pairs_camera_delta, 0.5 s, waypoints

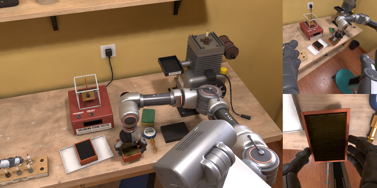R -47 246 1304, 0 73 68, 93 -25 26, 75, tips 0 -49 145, 23 44 146, 0 44 147, -23 44 147. L -386 158 792, 48 -15 86, 87 19 -45, 126, tips 0 76 145, 23 -74 147, 0 -74 147, -23 -74 147. Base. Camera 2012, -1 -74 -68

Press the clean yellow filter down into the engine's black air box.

R: position x=+59 y=-175 z=-33 rotation rx=+13.9 ry=-8.4 rz=+11.5 grip=-15 thumb thumb_x=+0 thumb_y=+16 thumb_z=-1 index index_x=+0 index_y=-9 index_z=-1 middle middle_x=+0 middle_y=-9 middle_z=+0 ring ring_x=+0 ring_y=-9 ring_z=+0 | L: position x=+0 y=+0 z=+0
